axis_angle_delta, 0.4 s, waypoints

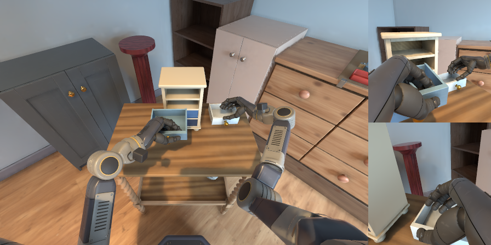R 637 -183 835, 12 75 -65, 96 8 27, 42, tips 14 18 125, 21 75 125, 4 75 125, -12 76 122, -28 77 110. L 448 22 917, 26 -73 -63, -88 9 -46, 6, tips 16 -34 124, 19 -56 126, 4 -53 125, -12 -49 121, -27 -50 109. Base. Head 0 48. Camera 112 0 1349, 67 0 -74, 0 -100 0

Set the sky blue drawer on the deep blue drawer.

right position: 0.0 0.0 0.0; gripper: 4.2; thumb: 0.0 0.0 0.0; index: 0.0 0.0 0.0; middle: 0.0 0.0 0.0; ring: 0.0 0.0 0.0; little: 0.0 0.0 0.0
left position: 1.4 -4.9 0.3; rotation: 0.01 -0.90 0.44 2.4; gripper: 0.0; thumb: 0.0 -2.7 -1.1; index: 0.1 1.8 -0.8; middle: 0.1 0.6 -0.3; ring: 0.0 0.1 -0.1; little: 0.0 -0.1 0.0
base: 0.0 0.0 0.0
head: 0.2 0.0
